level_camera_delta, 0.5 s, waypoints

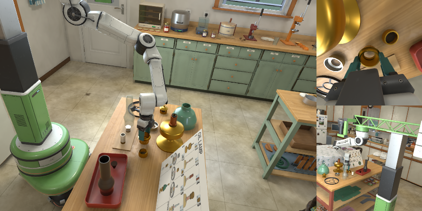R -5 775 845, 0 100 0, -45 0 -89, 58. Base. Camera 840, 5 56 83, 100 -9 0

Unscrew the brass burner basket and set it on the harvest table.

R500507500500500500490 B500500500
